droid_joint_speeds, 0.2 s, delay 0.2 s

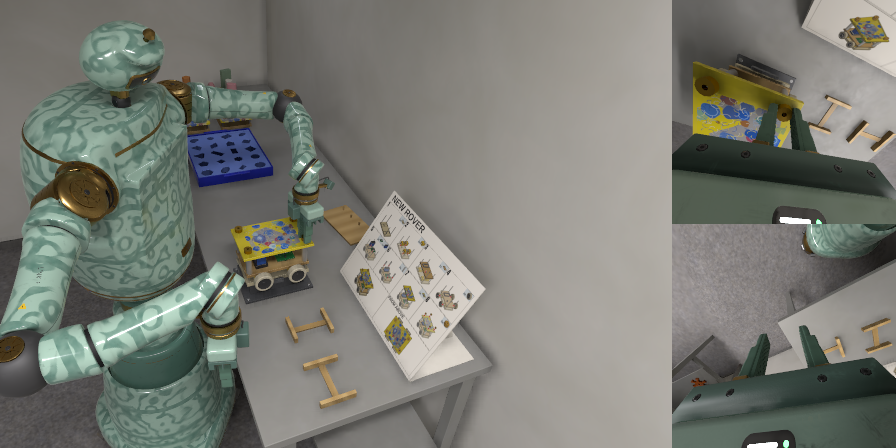R joints 47 75 -42 122 120 -118 66, 373 -368 222, 1 0 -100, -26 97 0, 42. L joints 88 33 -96 107 111 -99 -36, 435 121 177, 0 0 -100, 64 -77 1, 19. Torso joints 367. Base. Camera 602 -929 1008, -6 80 -59, 99 12 6

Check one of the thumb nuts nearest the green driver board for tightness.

[0.00, 0.00, 0.00, 0.00, 0.00, 0.00, 0.00, 0.62, -0.02, 0.00, 0.02, 0.00, 0.01, -0.03, -0.22, 0.91, 0.000, 0.000, 0.000, 0.00]
